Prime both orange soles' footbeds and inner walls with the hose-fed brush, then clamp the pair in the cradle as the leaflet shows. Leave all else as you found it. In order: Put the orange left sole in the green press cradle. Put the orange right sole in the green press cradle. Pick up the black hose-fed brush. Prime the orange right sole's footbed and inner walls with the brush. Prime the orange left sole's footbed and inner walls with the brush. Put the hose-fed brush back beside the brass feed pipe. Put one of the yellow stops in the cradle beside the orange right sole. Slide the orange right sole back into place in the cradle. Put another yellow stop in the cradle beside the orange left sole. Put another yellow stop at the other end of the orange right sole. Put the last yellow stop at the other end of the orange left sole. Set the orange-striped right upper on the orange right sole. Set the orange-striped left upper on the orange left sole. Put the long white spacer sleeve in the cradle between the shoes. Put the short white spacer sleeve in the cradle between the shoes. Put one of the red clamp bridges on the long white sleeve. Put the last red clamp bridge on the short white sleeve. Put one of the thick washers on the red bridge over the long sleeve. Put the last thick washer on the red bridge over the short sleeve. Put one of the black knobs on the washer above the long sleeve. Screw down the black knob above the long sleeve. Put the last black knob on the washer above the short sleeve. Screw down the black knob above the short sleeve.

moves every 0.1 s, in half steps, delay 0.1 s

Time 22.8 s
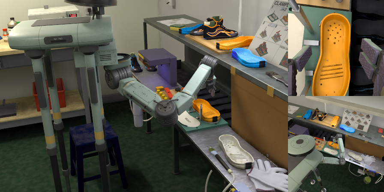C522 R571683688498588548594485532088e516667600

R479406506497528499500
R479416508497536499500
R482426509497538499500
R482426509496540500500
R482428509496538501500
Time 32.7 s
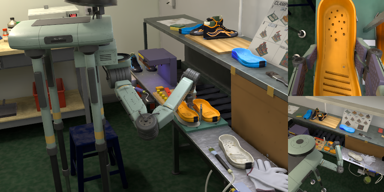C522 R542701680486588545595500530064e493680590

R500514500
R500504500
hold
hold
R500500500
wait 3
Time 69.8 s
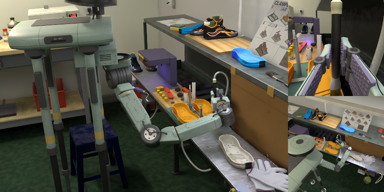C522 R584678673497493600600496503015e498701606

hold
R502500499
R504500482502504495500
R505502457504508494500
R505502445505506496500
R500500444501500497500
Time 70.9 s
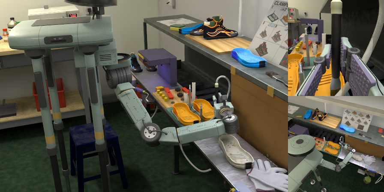C522 R584678656491491599600497508015e500696603

R486500475498482505500
R486500480498484505500
R487500488499488503500
R488500496500490500500
R487500499500492500500
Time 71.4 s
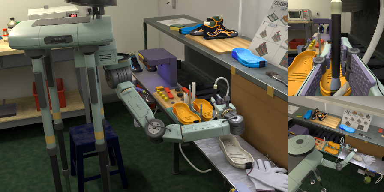C522 R580678651479492598598500521015e504692603

R492500501500494500500
R496500500
hold
hold
hold
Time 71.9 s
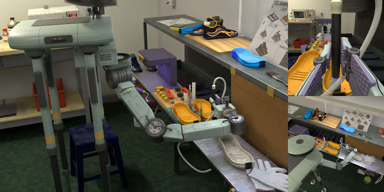C522 R579678652477492597597500523015e504691603

R496492512498506501500
R493482522498512501500e470510488
R493460522497520499500
R493444509497528499500
R487446483487528500500
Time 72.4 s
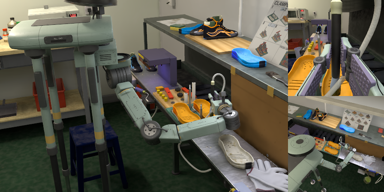C522 R578672655487494599599500513015e499693601

R480460458477524502500
R475478445469518503500
R470492438465514504500
R470500438463510503500
R470502437461508504500e459438460
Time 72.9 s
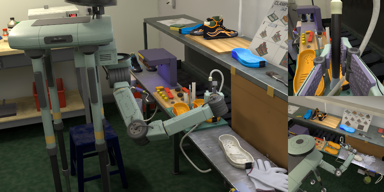C522 R571665642507522597600503493015e483684588

R470500438461508504500
R472500436461510504500
R472500436461510504500
R470502438463510505500
R470502437462512506500
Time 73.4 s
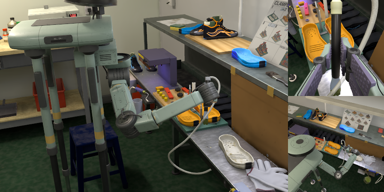C522 R564665627513551585599502484015e475671582

R470502437462514508500
R471504440467518508500
R471508440468520512500
R471512445471524513500
R471512447473526514500
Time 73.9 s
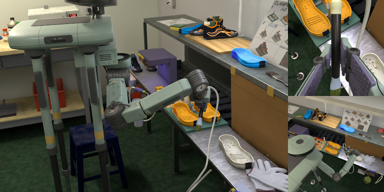C522 R556667610519578560594504466015e462656577

R472512449475528514500
R473512450475528514500e459460498
R474514452475528514500e460458500
R474514452476528515500
R475512450476528515500
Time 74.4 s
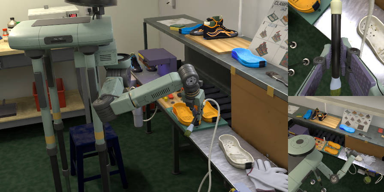C522 R549671596520591536581505442015e451646577

R475512452478530515500
R476514453480532514500
R478514457482534513500
R481514462487534511500
R485514467491536510500
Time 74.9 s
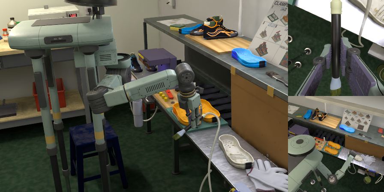C522 R543674586516597516563502422015e447639578

R489514472495538508500
R493514475496538508500
R493512477496540508500
R493514477496540508500
R493514477498540507500
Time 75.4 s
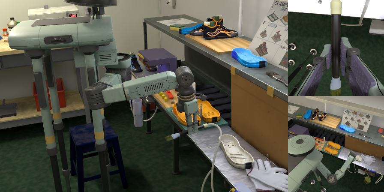C522 R541678579512599506532502405015e445635579

R493514477498538507500
R494512479498538507500
R494514479498538505500
R493516477498540505500
R495516476498540505500
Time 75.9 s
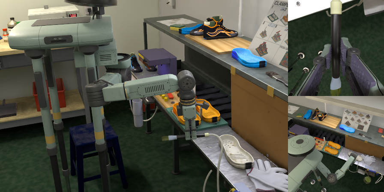C522 R539682572507600501493502400015e445633579

R500518478498538505500
R502520478500538504500
R506524476500540504500
R509526478501540502500
R511528479501538502500
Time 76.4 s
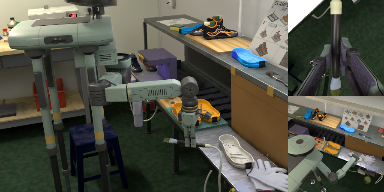C522 R540688566503600499458501409015e449632578

R511528479501540502500
R513530478501540502500
R513530478500540500500
R513528478500540500500
R514528480500540500500
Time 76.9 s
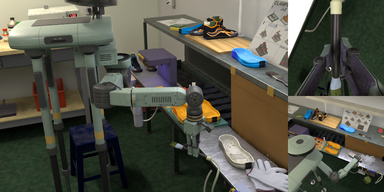C522 R543696560501600500429501430015e453635578

R518528480500538500500
R526532484498540501500
R549530494497538499500
R571530507496534500500
R586526519495526498500
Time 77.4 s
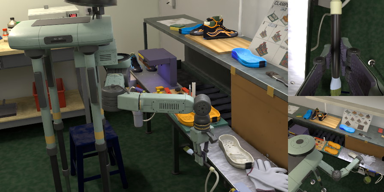C522 R553704558501600499409500458015e465638577

R586520523492520496500
R577518524494516496500
R563516521495510498500
R543516518
R523514515499502498500e520516503
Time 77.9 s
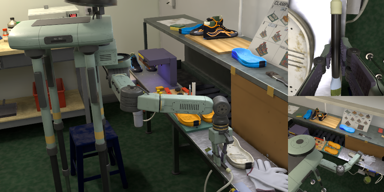C522 R571709564502600494405500470015e481640579

R509510507
hold
hold
hold
R500498500500500500510
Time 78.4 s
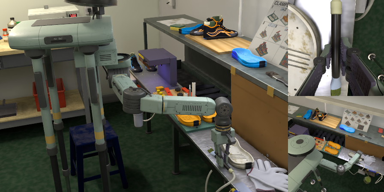C522 R573710564503600494405501470015e482642580

R500500500500500500505
hold
hold
hold
hold
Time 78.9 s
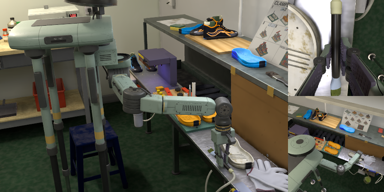C522 R573710564503600494405501470015e482642580

hold
hold
hold
hold
R500500500500500500505
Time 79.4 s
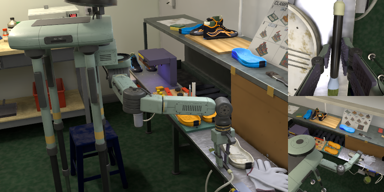C522 R573710564503600494405501470020e482642580

hold
hold
hold
hold
hold
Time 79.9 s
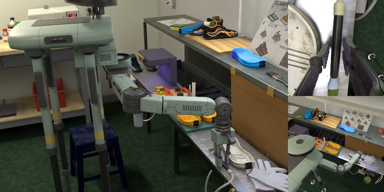C522 R573710564503600494405501470025e482642580

hold
R500478500
R500456504
R499440515500498500500
R498444535501494502504
R498466569501490502500
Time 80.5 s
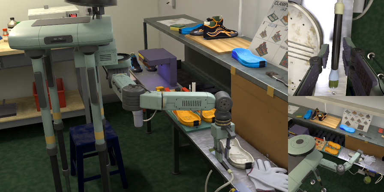C522 R573701567503600494405501469025e481637580

R496490598503488501507
R495506613503486503500
R496508615503486503503
R497508617503486503500
R495508617504486500503
